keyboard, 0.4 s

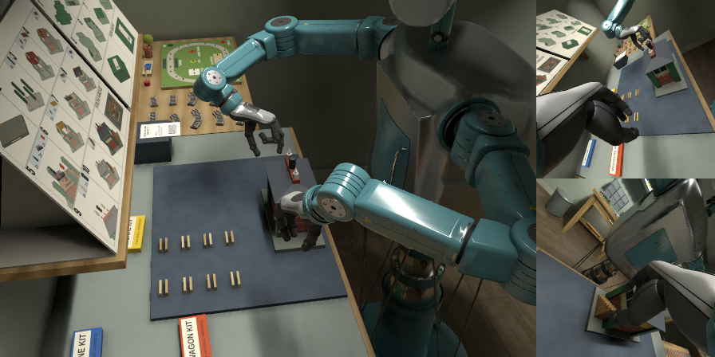R -5 781 1178, 21 95 -24, 95 -25 -17, 27, tips 15 18 125, 15 76 126, 7 44 74. L 53 703 759, -3 100 5, 63 6 -78, 25, tips 15 -27 124, 21 -67 126, 4 -67 125. Base. Camera 915, 0 60 80, 100 1 0

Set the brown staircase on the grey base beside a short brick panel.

R> a13 r18 w7 i2 e16 j1 z13 thumb 0 -2 0 index 0 2 0
